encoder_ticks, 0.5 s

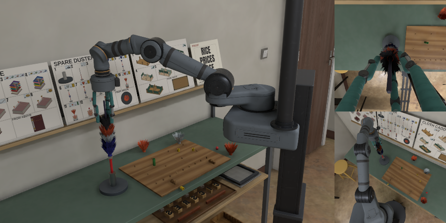R joints -32 25 57 45 -27 91 142, 696 145 364, 4 0 -100, 31 -95 1, 57. Torso joints 986. Base. Camera -136 1270 888, 40 -85 -35, -91 -41 -4
1683,2331,2692,2562,1739,3078,3667,57,986,0,0,2048

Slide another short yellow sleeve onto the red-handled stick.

1694,2317,2707,2547,1737,3087,3666,82,986,0,0,2048
